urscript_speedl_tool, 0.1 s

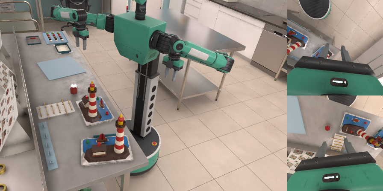R -359 673 1512, -1 100 -1, 79 1 -62, 58. L 221 674 1198, -1 100 1, 78 2 -63, 40. Base. Camera 1085, 6 56 82, 100 -10 0

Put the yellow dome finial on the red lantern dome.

speedl(in_tool([-0.001, -0.001, 0.006, -0.04, -0.03, -0.01]), a=5) # right
rq_move(120) # right
speedl(in_tool([0.000, 0.000, 0.000, 0.00, 0.00, 0.00]), a=5) # left
rq_move(162) # left
set_base([0.000, 0.000, 0.00])
